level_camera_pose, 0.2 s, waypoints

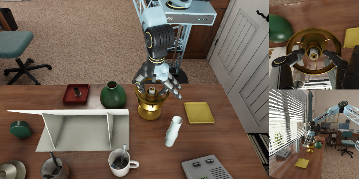R 90 589 517, 0 100 -1, 99 0 -14, 58, tips 0 -42 175, 30 124 157, 0 39 178, -30 125 157. Camera 754, 1 75 66, 100 -1 0
R523647379500600499599500486058t500500500i500500500m500500500r500500500

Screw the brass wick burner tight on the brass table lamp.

R523648379500600500600500504060m500502500r500499501
